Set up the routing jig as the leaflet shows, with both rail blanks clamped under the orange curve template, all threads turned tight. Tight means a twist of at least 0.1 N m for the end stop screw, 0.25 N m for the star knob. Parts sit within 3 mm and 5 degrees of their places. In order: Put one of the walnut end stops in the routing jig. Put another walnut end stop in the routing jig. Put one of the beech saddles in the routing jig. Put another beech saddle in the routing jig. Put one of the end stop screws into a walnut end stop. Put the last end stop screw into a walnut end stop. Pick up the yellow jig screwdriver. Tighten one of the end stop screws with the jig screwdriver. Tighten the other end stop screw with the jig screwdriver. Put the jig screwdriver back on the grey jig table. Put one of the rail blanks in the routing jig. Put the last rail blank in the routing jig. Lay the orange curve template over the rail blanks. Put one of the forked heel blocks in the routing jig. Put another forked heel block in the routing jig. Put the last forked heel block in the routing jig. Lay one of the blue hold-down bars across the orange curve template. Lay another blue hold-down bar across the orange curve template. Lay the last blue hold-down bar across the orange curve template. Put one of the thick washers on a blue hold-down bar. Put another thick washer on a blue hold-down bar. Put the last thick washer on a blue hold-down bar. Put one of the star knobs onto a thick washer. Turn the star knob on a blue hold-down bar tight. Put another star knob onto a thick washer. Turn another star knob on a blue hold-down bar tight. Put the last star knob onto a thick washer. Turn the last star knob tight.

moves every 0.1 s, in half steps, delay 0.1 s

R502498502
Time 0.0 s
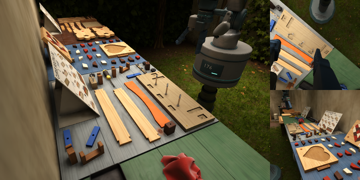C536 R576583434501600500575499434090e629469496

B504498500
B515493500
B530486500
B543480500
B551476499
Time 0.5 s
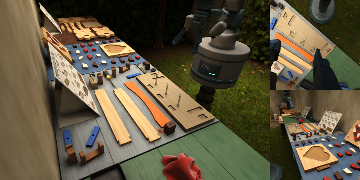C536 R569583430500600500575500434090e623469493

B553474499
B549476500
B540481500
B527487500
B513494500
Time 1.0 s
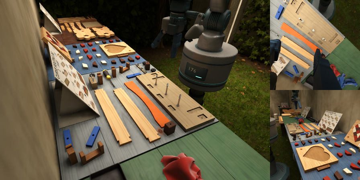C536 R544583420501600500575499434090e599469483

hold
hold
hold
hold
hold
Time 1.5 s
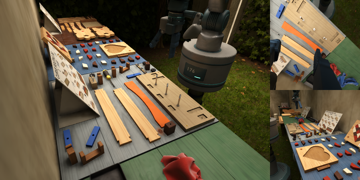C536 R543583419501600500575499434090e595469482

hold
hold
R502502502
R502516502e497520495
R502534502e497538495
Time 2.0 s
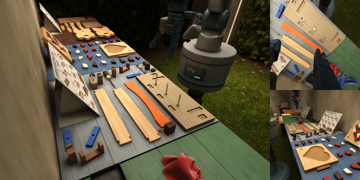C536 R542584419501600500575499434090e595469481

R502550502e495550495
R502552500e495550493
R502548500e495548495
R502544502e496546497
R502538502e498544498
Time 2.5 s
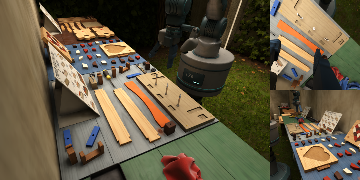C536 R543595419501600500575499434090e595480481

R502530502e500544500
R502514500e502532502
hold
hold
R500500502
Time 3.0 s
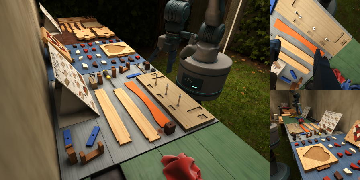C536 R543601419501600500575499434090e595488482

hold
hold
R504506491500490500497
R506518479500478500490
R510536457500460500500
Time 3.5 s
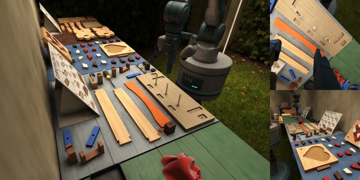C536 R543603418501600500578499437083e595488481

R513550439500446500493
R517560430500436500500
R515560430498436502496
R513548443498448502500
R510534459498462500497
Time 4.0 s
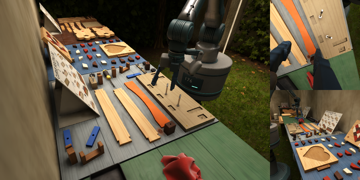C536 R546616402500600500598500481069e590495468

R506526467498468500500
R507530465498466500492
R512544449500454500500
R515558434500440500493
R516566428500434502500
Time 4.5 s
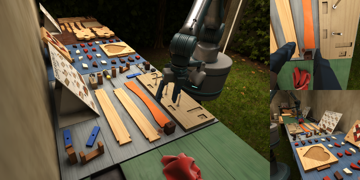C536 R547624393501600500599499511058e588503458

R513564433498440502500
R511550453498456502500
R505534472498474500500
R502514490498488500500
R500502498498496500497
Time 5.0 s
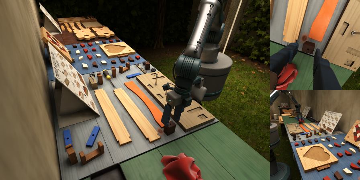C536 R550639378500600501585500553051e586515445

hold
hold
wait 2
R499498504
hold
hold
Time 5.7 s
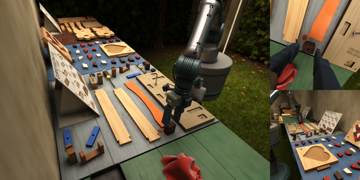C536 R550640378500600500584500554048e586516444

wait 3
R500494502
hold
hold
R501498504
hold
hold
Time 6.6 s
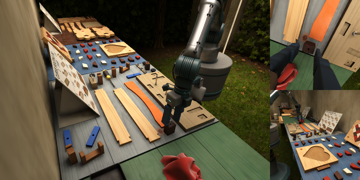C536 R550639378500600500584500554048e586515444

R500514500500502500500
R500530500
R500542500500502500500
R500540502
R500530502
